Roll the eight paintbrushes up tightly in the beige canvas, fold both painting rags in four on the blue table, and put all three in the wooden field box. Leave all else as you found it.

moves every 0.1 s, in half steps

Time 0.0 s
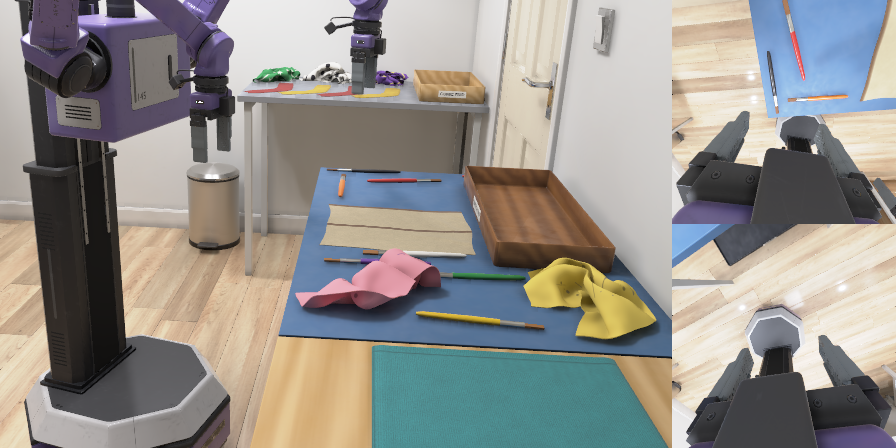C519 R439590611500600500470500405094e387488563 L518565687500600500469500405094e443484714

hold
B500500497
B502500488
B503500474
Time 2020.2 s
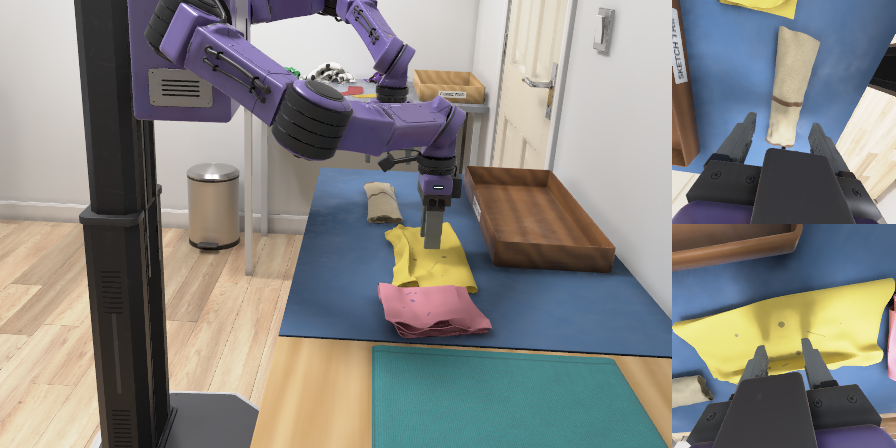C519 R546612555501600500500500400049e492544492 L531594628500600500400500502076e500510701

R504490483500480500500 L514500480
R506486476500472500500 L520502472500500500497
R507486475500468500500 L522502468
R507488475500470500500 L522502468
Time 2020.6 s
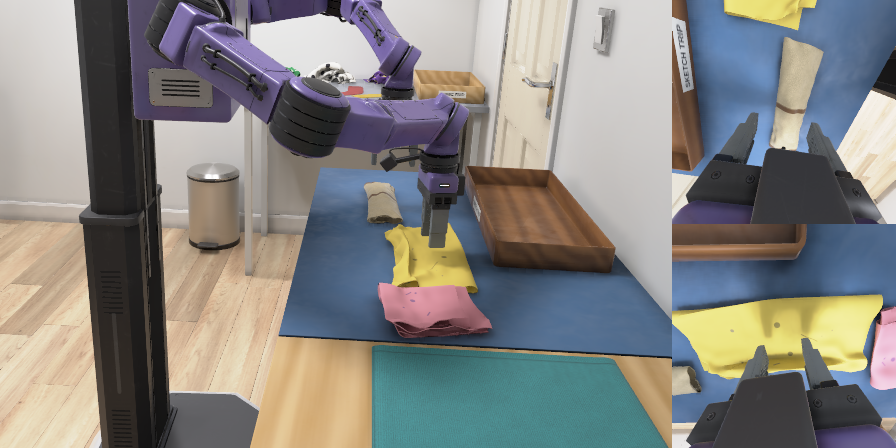C519 R547610552501600500514500401049e491543490 L534594624500600500400500502071e503510696

R507490478498472501500e493500492 L520502472
R506490479498472501500 L519502473499500498497
R506490479500472500500 L517504474
R506490479500472500500 L519504473
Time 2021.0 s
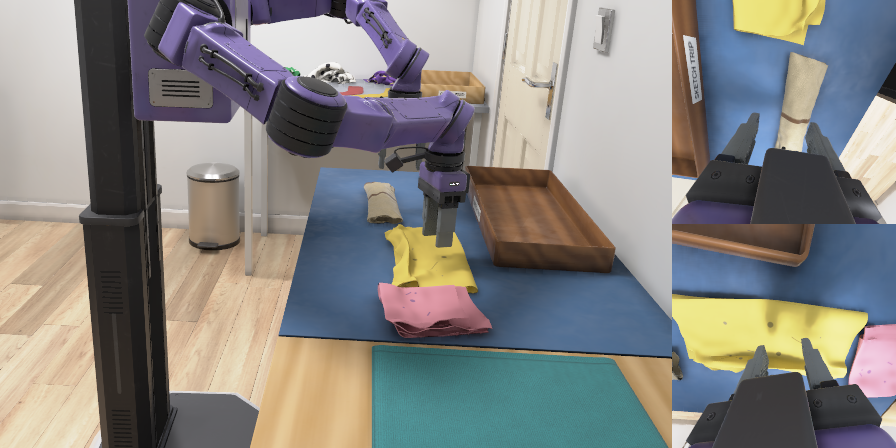C519 R548608549500600500530500405049e490543488 L537595619500600500400500502068e505511692

R506490479500474500500 L519504473
R506492482500474500500 L518504471500500500497e513512473
R506494482500472500500 L516504473
R506494482500472500500 L517506474
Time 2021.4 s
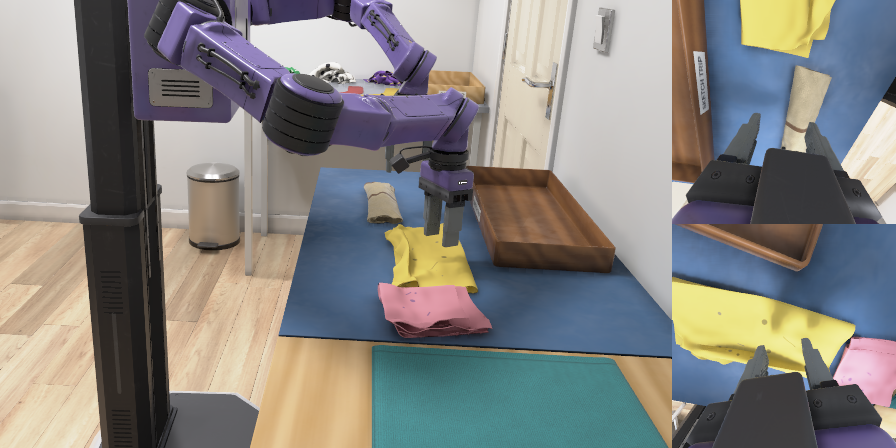C519 R549607546501600500543500410049e489542487 L540595615500600500400500502065e508512687

R506494479500472500500e493502495 L517506474
R506494479500474500500 L516506473500500500497
R506496482500472500500 L516506473
R506498482499472498500 L516506473
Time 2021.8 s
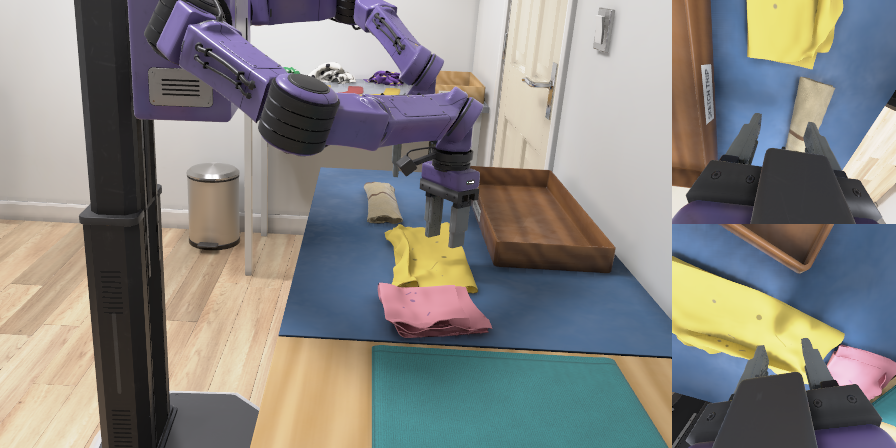C519 R550606542500600500559500419049e488542486 L543597610500600500400500502062e509514682

R507498483499472498500 L516506473
R506498482499474498500 L515506474499500498497
R506498482500474500500 L515506474
R504498483500474500500 L515506474
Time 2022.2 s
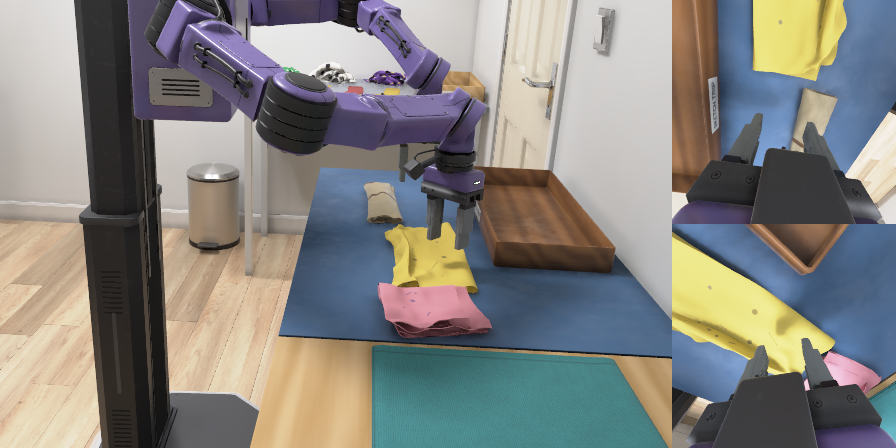C519 R551605539501600500571499430049e487541485 L546598606500600500400500502059e511515677

R505500485500474500500e496506498 L513508473e506516473
R505500485498474501500 L513508473
R505502485498474501500 L515510474
R505502485500474500500 L515510474500502500497
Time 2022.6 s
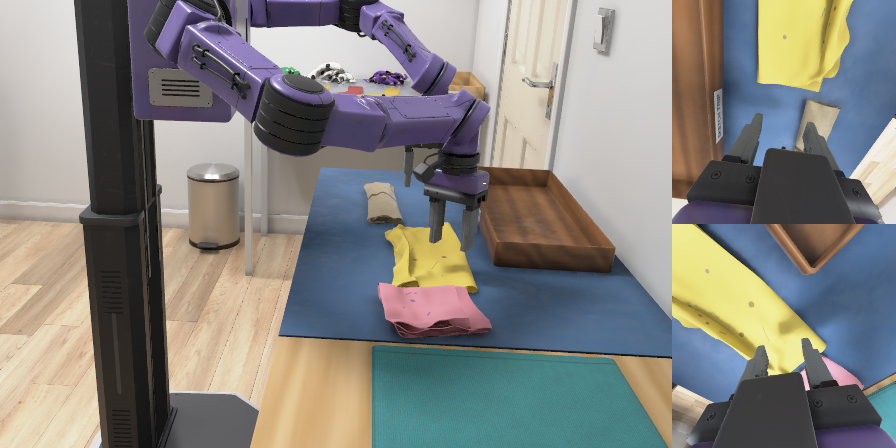C519 R552605536501600500581499442049e487541484 L548599601500600500400500502059e512517672

R504502483500474500500 L515512474
R504502483500474500500 L513510473
R502502485500474500500 L513510473
R504504486500476500500 L513512473
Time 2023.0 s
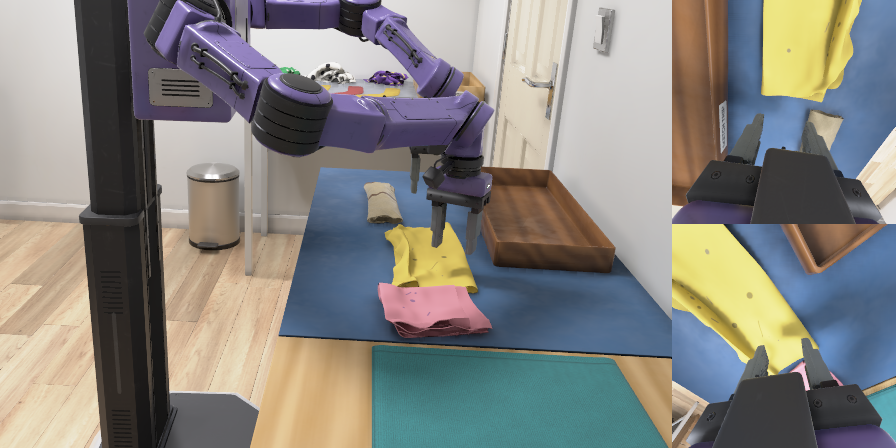C519 R553606534501600500589499455049e486541484 L551601597500600500400500503056e513519666

R504504486500476500500 L512514474
R505504485500474500500e497506500 L512514474500500500497
R505504485500474500500e494510500 L512514474
R505504485500474500500 L510514472
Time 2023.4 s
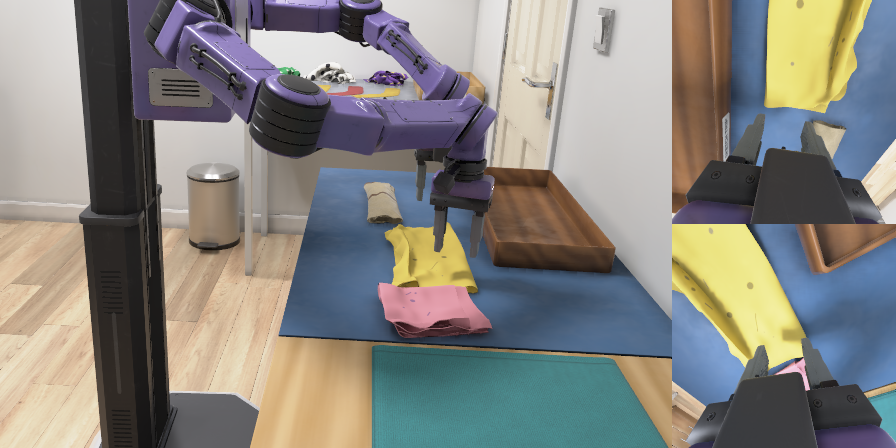C519 R554607531500600500594500467049e485542483 L552603593499600500400499503053e513521661

R504506486500474500500 L512516474
R504506486499474498500 L512516474
R504508486499472498500 L513518470
R505510485500470500500 L514520467499498498497e494524460
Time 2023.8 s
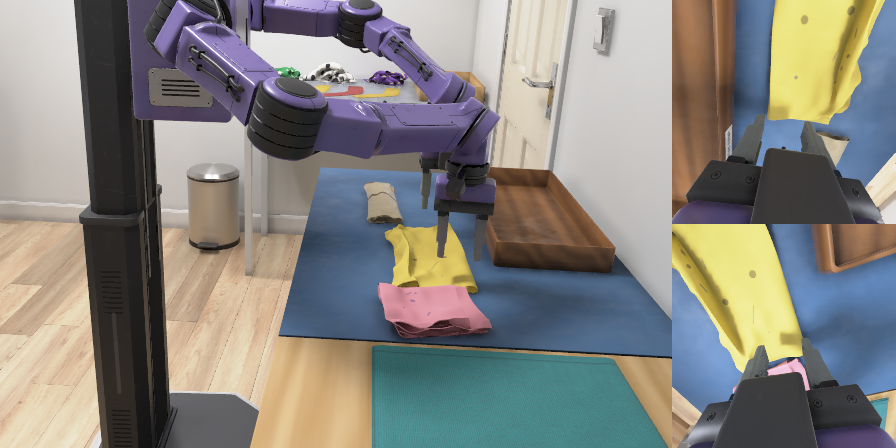C519 R555608529501600500599499484049e484542483 L555606587499600500400499503053e513524654

R504510486500474500500 L510518472e495526467
R502506490500480500500 L507512481
L505508490
R500500500 L502502496
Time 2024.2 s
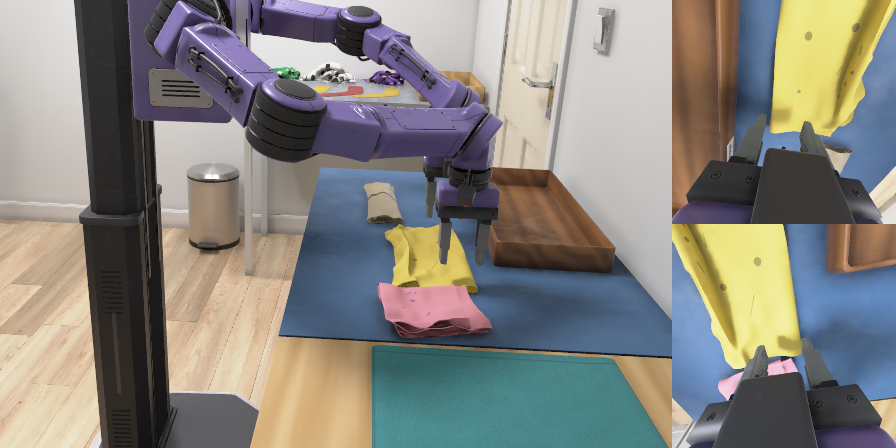C519 R555609527501600500600499497049e484543483 L556609583500600500400500502050e512528650

hold
hold
hold
hold
R495498507 L496498495
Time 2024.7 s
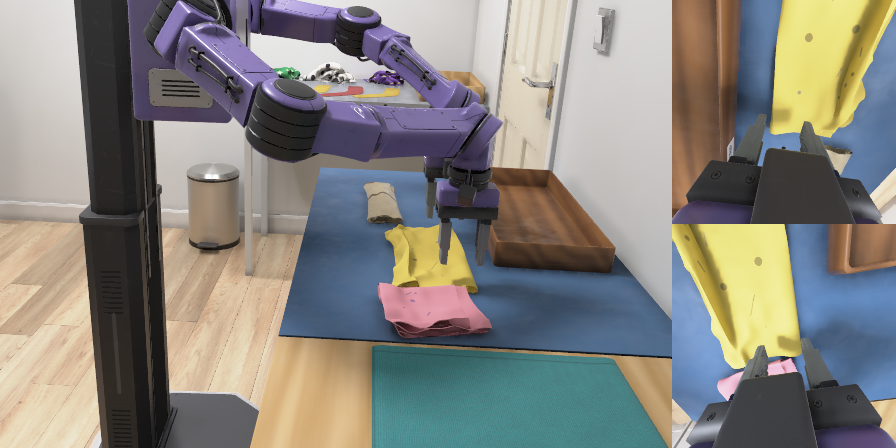C519 R555609527501600500600499497049e484543483 L557609583500600500400500502050e512528650

R491494514503500500500 L491496489497500500500
R480492526508502501500 L480492477492498499500
R474488534513504499500 L472488468489496499497
R466490540516504500500 L466488464484494500500
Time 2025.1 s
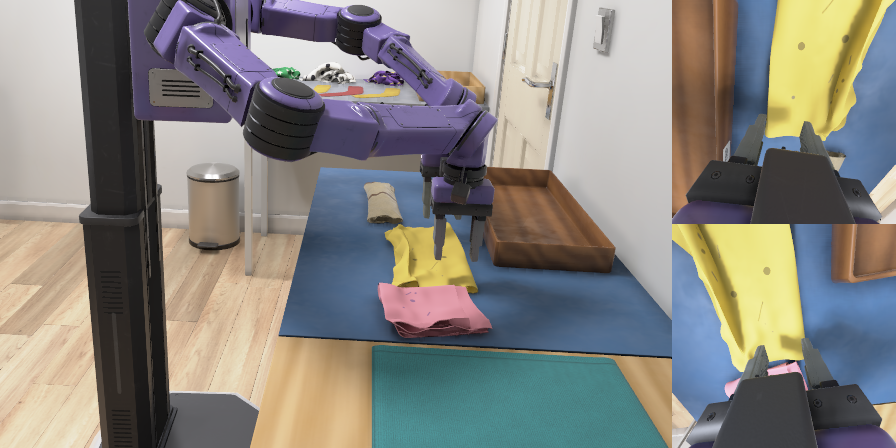C519 R553608530501600504600499496049e483542482 L554608580500600496400500501049e512527650

R463490540517504498497 L461490465484494500500
R459494538517504498500e471502482 L458492467482492500500
R459494533517504498500 L458494473482492500500
R459496525516504500500 L457496481482492500500e503500537
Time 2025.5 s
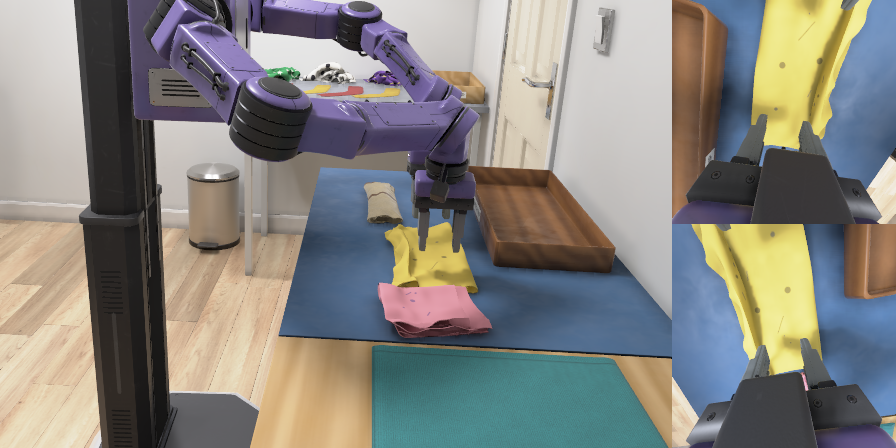C519 R547607536502599512600499494046e479542479 L548607575501599488400501498047e513525654

R458500516516504500500 L455500488484494500500e502504538
R455508510511502501500 L454506495
R456514507 L452514500
R460526503 L459526501
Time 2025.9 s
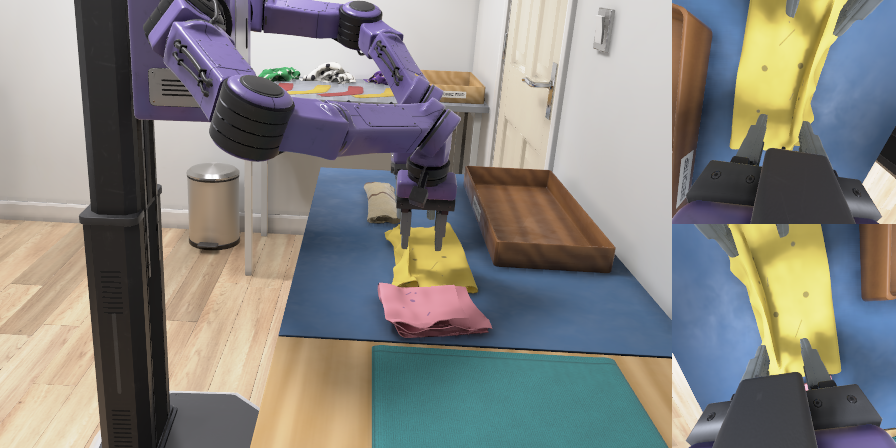C519 R539607539502598520600499492046e473541475 L540607573502598480400501494047e513525659

R472532501 L467534502498500501500
R483540499 L481540503
R493542501 L490542501
R498538501 L497538500
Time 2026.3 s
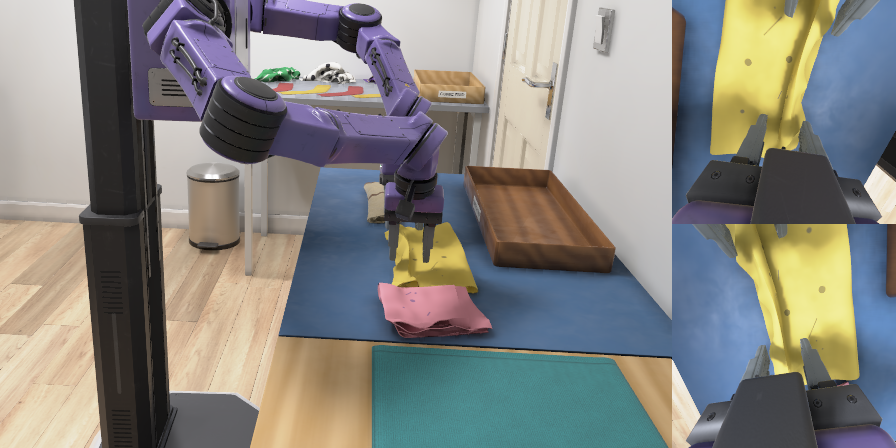C519 R535614539502598520600499492046e471542474 L536613573501598479400500494047e513527659

R498528501 L500528500
R497516500 Le499514498
L498506501
hold
